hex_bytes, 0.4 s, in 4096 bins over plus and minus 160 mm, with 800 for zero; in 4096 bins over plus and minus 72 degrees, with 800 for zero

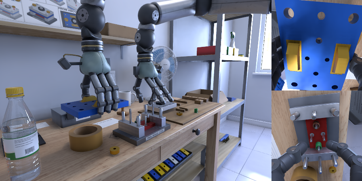R 37 131 602, 0 100 0, 69 0 -72, 31, tips 0 -25 145, 23 103 129, 0 23 146, -23 102 129. L -119 105 447, 0 100 1, -71 0 71, 103, tips 0 62 145, 23 -59 147, 0 -59 147, -23 -59 147. Base. Camera 1017, 0 15 99, 100 2 0

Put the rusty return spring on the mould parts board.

88F7FBAA67FB8068D2C0C8008008008008008008008008008008008007FE8048038008008004BA800800800800800800800800800800800800800800800
